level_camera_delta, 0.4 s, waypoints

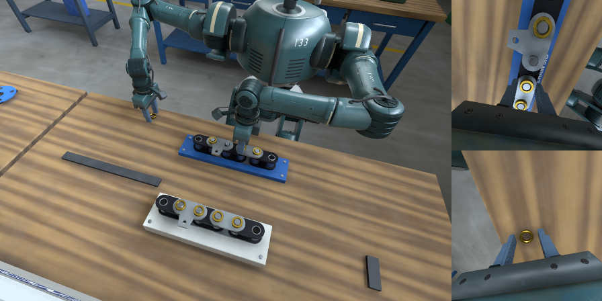R -272 660 694, 1 100 0, -30 0 -95, 45. L 75 588 486, 0 100 0, 27 0 96, 35. Base. Camera 673, 3 78 62, 100 -4 0

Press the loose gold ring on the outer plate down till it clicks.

R500500500 L500495500500500500506 B500500500
